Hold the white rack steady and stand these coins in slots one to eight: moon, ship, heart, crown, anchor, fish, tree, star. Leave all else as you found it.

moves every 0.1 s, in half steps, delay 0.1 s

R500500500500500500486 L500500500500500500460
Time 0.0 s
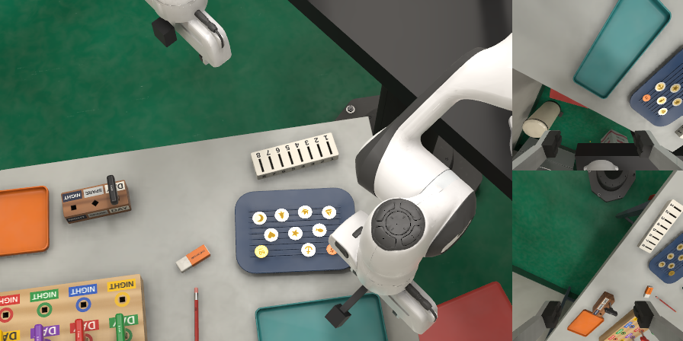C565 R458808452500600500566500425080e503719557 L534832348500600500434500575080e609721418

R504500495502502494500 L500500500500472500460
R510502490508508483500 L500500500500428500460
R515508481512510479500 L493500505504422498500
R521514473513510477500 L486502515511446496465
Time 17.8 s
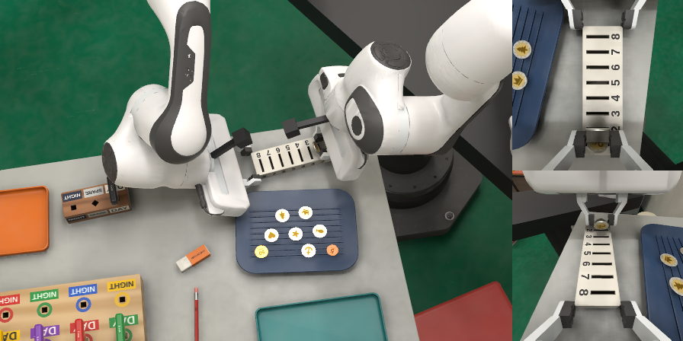C565 R483863420582553522526500403049e471770503 L514860426464593490474500597025e594727413

hold
L500502500
hold
hold
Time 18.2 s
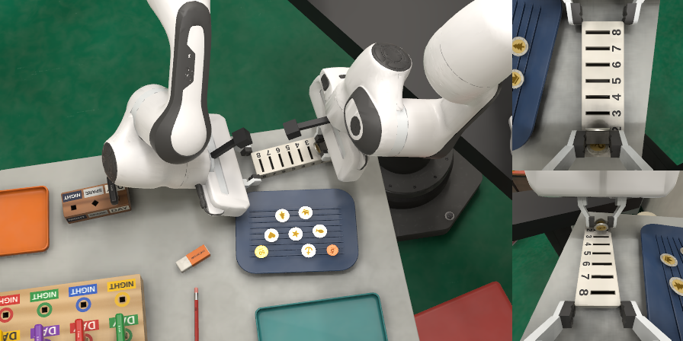C565 R483863420582553522526500403049e471770503 L515861426464593490474500597025e593728412

L503500502502500494500
L506498502503500487500
L504498501504500482500
L503500500505498481500e513498490
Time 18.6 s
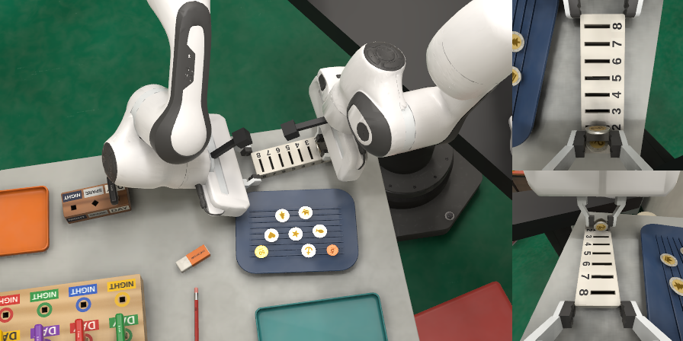C565 R483863420582553522526500403049e471770503 L515861427470595492475500597025e594727413

L504502501506498477500e513502474
L506504499507500472500e509508466
L503508500508500471510e500514462
L502506501506500482506e497510475
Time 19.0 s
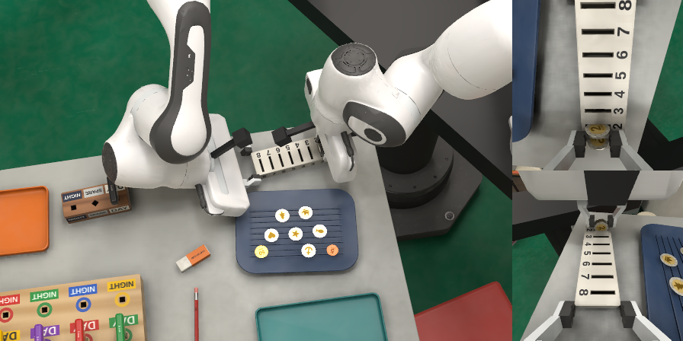C565 R483863420582553522526500403049e471770503 L516861427489599497474501597025e596728408

L499500502502500494500
hold
L500500500
hold
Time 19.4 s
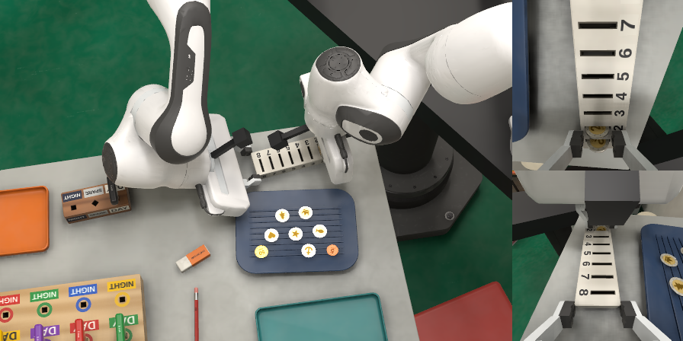C565 R483863420582553522526500403049e472770503 L516862427495600499474500597031e596729405

hold
hold
L498482499503486492500
L497464495505470487500
L495462481506466482500
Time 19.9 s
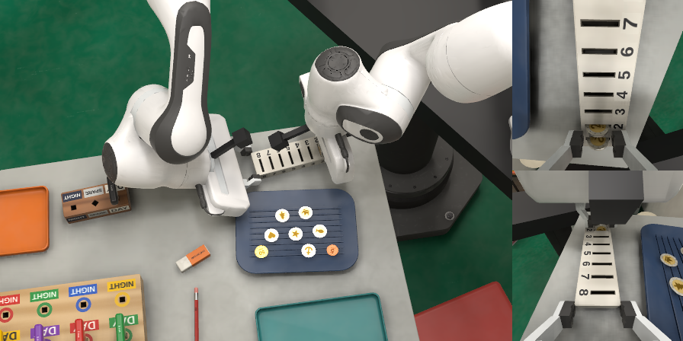C565 R483863420582553522526500403049e471770503 L516860427497600499470500595031e597729406

L493470464509468482500
L488478447510468485500
L485486438510466485500
L483490431511466483500
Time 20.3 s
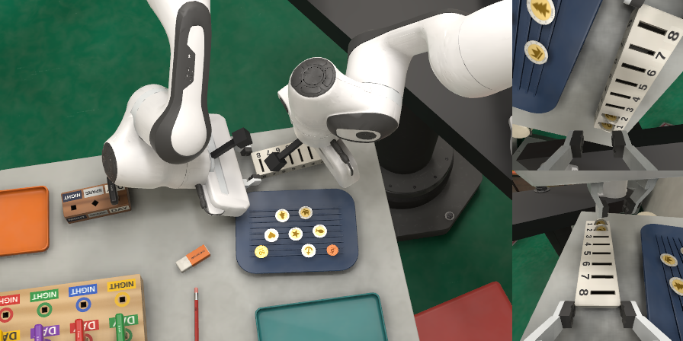C565 R483863420582553522526500403049e471770503 L514853419509599506447499585031e600728405

L483492431511468486500
L479492433511468489500e496526456
L477492436513466487500e495530455
L474492436513466487500e491532457
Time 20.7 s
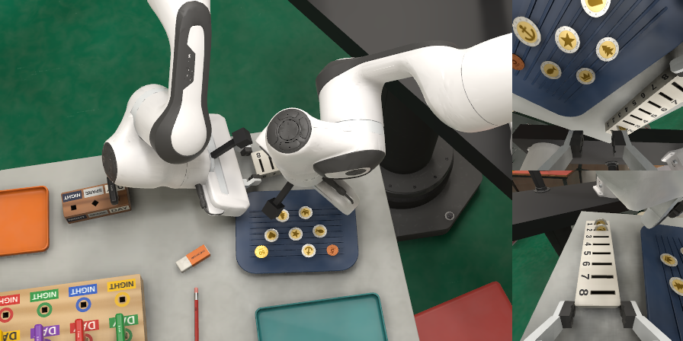C565 R483863420582553522526500403049e471770503 L510851404516597518427499568031e599733396

L469494443513468490500
L465496447513468493500
L463500450515466494500
L459502458518468494500
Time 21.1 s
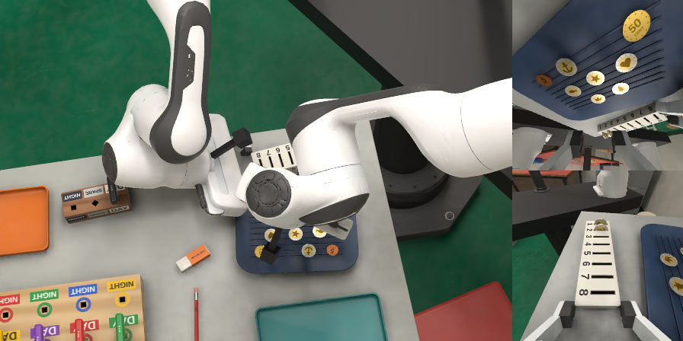C565 R483863420582553522526500403049e471769503 L504850391518593533411500546031e597740387

L457508467519470492500
L460520484521472493500
L464530500524476496500
L476544511527478495500
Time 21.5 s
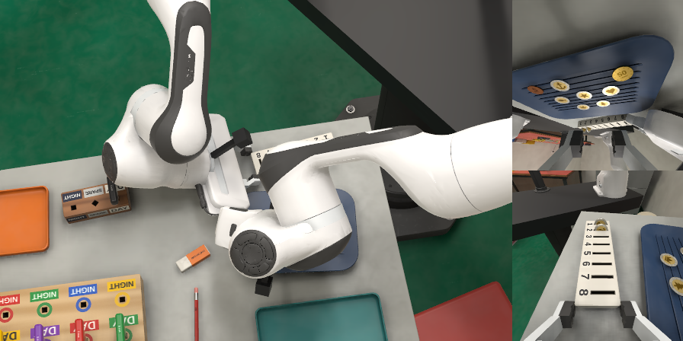C565 R483863420582553522526500403049e472769503 L495852384513586550403500524031e592750379

L485548519528482497500e491560463
L495534513518490499500
L500512503
hold
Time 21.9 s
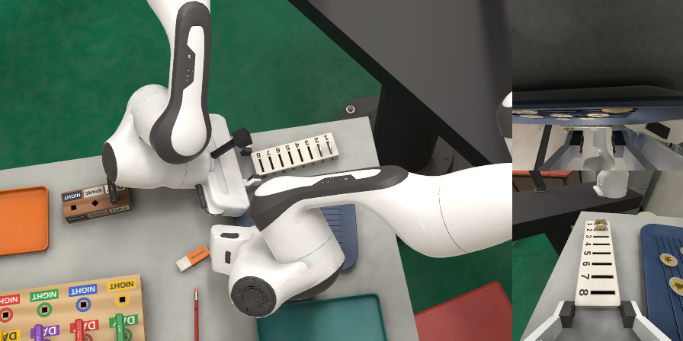C565 R483863420582553522526500403049e471769503 L491861386508574566401501511031e589762372

L500500500500500500500
hold
hold
hold
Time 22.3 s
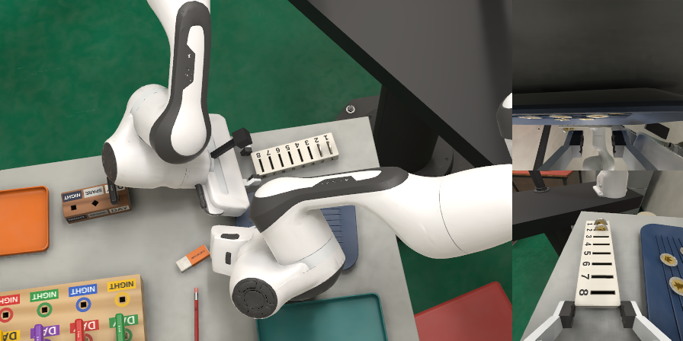C565 R483863420582553522526500403049e471770503 L491861387507574566401500511031e589762372

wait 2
L500510500
L500520500
L500520500
L500512500
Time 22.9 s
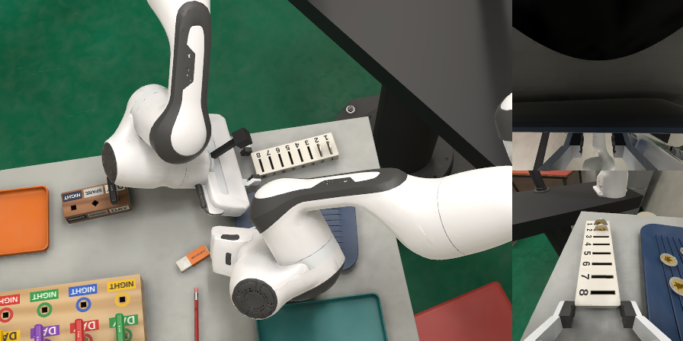C565 R483863420582553522526500403049e471770503 L491863387507574566401500511031e589763372

hold
hold
L500500500500500500492
hold
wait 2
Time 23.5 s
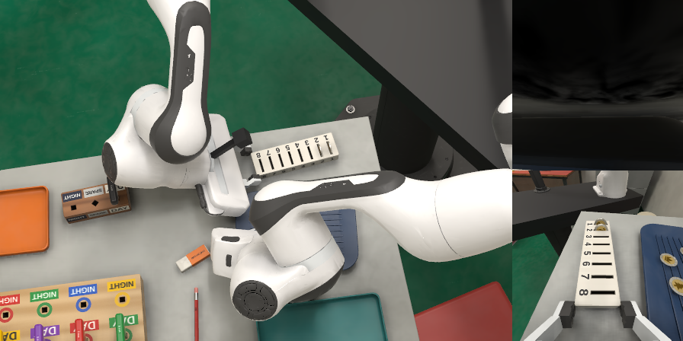C565 R483863420582553522526500403049e471770503 L491864387507574566401500511031e588764371

hold
hold
L500500500500500500495
hold
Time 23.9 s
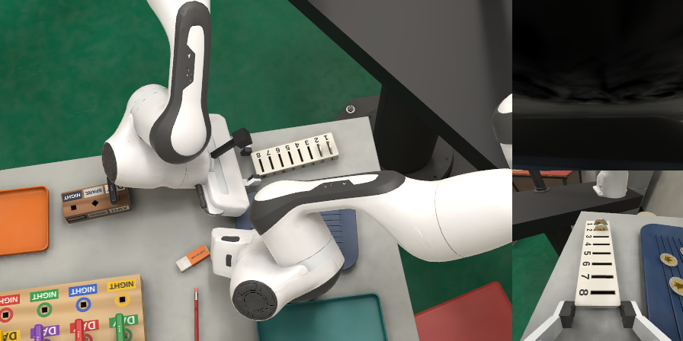C565 R483863420582553522526500403049e471770503 L491864387507574566401500511025e588764371

L500500500500500500504
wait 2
L502484497494500501500
L508466496486502502500
L523454490479508504500
L538456487473518505500
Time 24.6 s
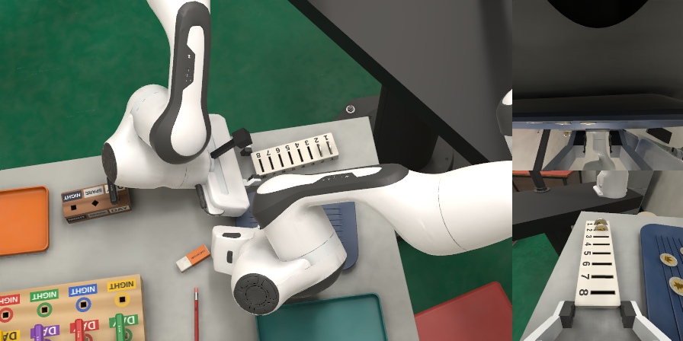C565 R483863420582553522526500403049e471770503 L492860386507578563401500511025e590759373

L548466494473524505500
L545478510476528504500e524448534
L540492521478530506500e518458532
L533500526479532507500e513464533
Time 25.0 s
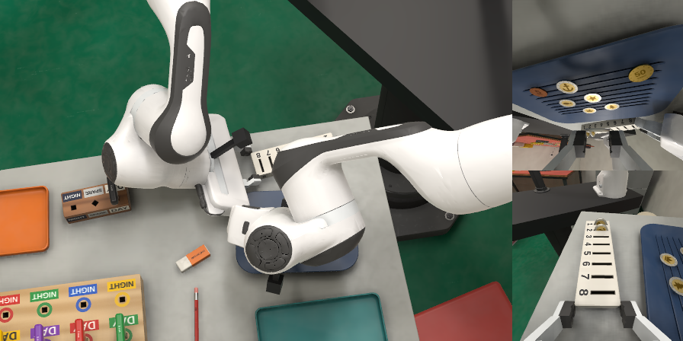C565 R483863420582553522526500403049e471770503 L501853386513589545404499528025e596745381

L527504534481532508500
L523504536481530508500
L519504540481530511500
L514502544482530514500
